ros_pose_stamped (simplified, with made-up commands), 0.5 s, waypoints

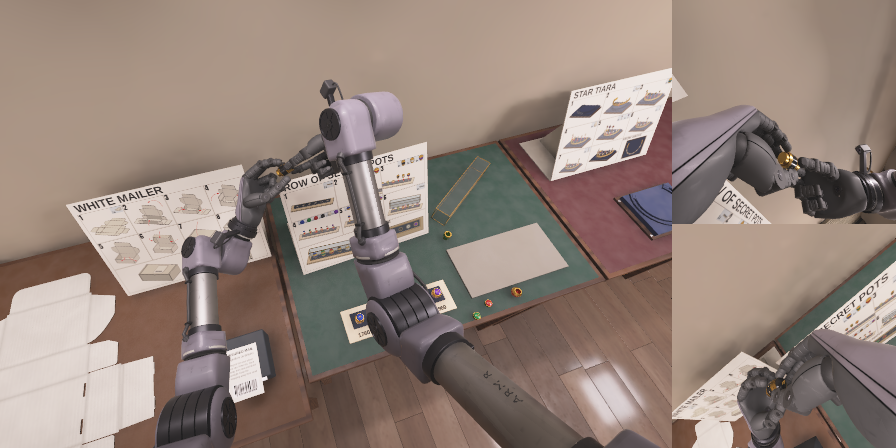R 658 -59 380, 6 89 -45, 54 -41 -74, 12, tips 15 34 124, 22 62 125, 5 59 125, -12 44 55, -28 41 51. L 658 -32 366, 0 -90 43, -98 -9 -18, 24, tips 15 -28 125, 22 -67 125, 5 -66 125, -12 -41 59, -27 -38 54. Base. Head -17 60. Camera 223 -20 877, 47 -15 -87, -30 -96 0
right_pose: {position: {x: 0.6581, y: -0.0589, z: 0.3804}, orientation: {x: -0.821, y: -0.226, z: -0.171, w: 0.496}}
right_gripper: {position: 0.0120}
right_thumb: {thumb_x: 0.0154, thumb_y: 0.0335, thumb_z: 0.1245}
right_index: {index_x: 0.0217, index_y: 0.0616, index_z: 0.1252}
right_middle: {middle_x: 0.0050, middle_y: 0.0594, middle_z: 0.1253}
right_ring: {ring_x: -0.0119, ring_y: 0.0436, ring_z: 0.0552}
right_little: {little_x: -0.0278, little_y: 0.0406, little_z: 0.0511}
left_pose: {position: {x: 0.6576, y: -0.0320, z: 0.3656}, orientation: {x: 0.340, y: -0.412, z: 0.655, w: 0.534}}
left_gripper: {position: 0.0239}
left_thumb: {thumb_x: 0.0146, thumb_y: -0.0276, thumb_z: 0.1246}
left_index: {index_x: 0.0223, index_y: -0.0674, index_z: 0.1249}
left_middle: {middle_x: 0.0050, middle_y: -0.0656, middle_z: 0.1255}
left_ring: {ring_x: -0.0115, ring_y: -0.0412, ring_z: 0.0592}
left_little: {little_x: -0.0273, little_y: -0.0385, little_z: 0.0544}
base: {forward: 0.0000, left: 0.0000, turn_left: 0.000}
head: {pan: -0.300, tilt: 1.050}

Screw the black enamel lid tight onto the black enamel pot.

right_pose: {position: {x: 0.6579, y: -0.0594, z: 0.3796}, orientation: {x: -0.680, y: -0.501, z: -0.349, w: 0.407}}
right_gripper: {position: 0.0000}
right_thumb: {thumb_x: 0.0169, thumb_y: 0.0431, thumb_z: 0.1216}
right_index: {index_x: 0.0217, index_y: 0.0553, index_z: 0.1233}
right_middle: {middle_x: 0.0050, middle_y: 0.0570, middle_z: 0.1242}
right_ring: {ring_x: -0.0117, ring_y: 0.0437, ring_z: 0.0551}
left_pose: {position: {x: 0.6587, y: -0.0309, z: 0.3671}, orientation: {x: 0.449, y: -0.306, z: 0.483, w: 0.687}}
left_gripper: {position: 0.0291}
left_thumb: {thumb_x: 0.0146, thumb_y: -0.0250, thumb_z: 0.1246}
left_index: {index_x: 0.0225, index_y: -0.0690, index_z: 0.1259}
left_middle: {middle_x: 0.0050, middle_y: -0.0688, middle_z: 0.1256}
left_ring: {ring_x: -0.0114, ring_y: -0.0403, ring_z: 0.0661}
left_little: {little_x: -0.0273, little_y: -0.0375, little_z: 0.0584}
base: {forward: 0.0000, left: -0.0001, turn_left: 0.000}
